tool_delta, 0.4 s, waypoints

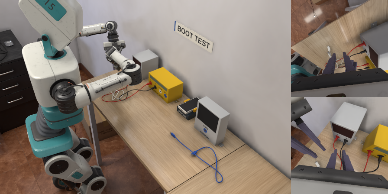R -111 1025 1488, 27 83 49, 80 8 -59, 20. L -182 1022 1537, 11 91 -41, 97 0 26, 30. Base. Camera 1109, 0 63 77, 100 0 0

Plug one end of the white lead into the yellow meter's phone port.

R460475475505496448500 L500500499 B500500500
